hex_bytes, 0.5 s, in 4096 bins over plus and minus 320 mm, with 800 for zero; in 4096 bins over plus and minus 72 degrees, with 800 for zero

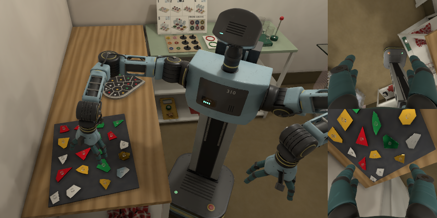R -269 822 588, -15 99 -5, 91 12 -40, 112, tips 19 -66 131, 19 66 131, -19 66 131, -19 -66 131. L 364 710 399, 0 100 0, -91 0 41, 112, tips 19 66 131, 19 -66 131, -19 -66 131, -19 66 131. Base. Camera 995, 3 70 72, 100 -4 0

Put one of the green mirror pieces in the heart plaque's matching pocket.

A1577992A75781E7EA000800800800800800800800800800800800800800800800800800800000800800800800800800800800800800800800800800800
